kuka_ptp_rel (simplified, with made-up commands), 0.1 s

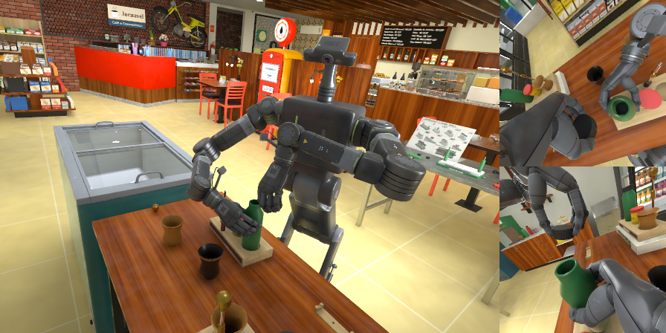R joints 40 39 -57 90 118 -64 -12, 345 -44 142, -70 50 -51, 57 82 1, 58, tips 16 12 125, 21 84 125, 3 86 125, -12 85 121, -28 81 109. L joints 86 26 -81 115 73 -96 75, 370 33 258, -34 9 -94, -92 18 35, 41, tips 15 -18 124, 22 -74 125, 3 -75 126, -13 -67 122, -27 -69 110. Torso joints 374. Base. Camera 1091 396 703, -78 -50 -38, -57 81 10

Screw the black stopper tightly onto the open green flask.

R: PTP_REL {A1 -0.08, A2 -0.07, A3 -0.02, A4 -0.15, A5 -0.02, A6 0.00, A7 -0.15}
R: GRIP(43.5)
L: PTP_REL {A1 3.98, A2 -5.61, A3 -2.95, A4 -3.36, A5 0.45, A6 -1.19, A7 3.76}
L: GRIP(26.3)
SET_torso({t1 1.1})
